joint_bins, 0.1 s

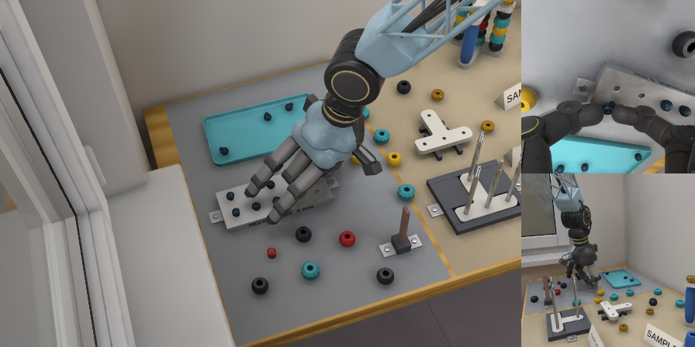R joints 4 43 35 113 -38 22 -60, 642 303 806, 11 23 -97, -44 88 16, 8, tips 0 -17 158, 30 110 168, 0 14 160, -30 110 168. Torso joints 447. Base. Camera -47 462 1715, 62 -6 -78, -19 -98 -8

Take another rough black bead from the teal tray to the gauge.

128 128 128 128 128 128 128 7 128 128 128 128 128 128 128 129 129 128 128 128 128 128 128 128
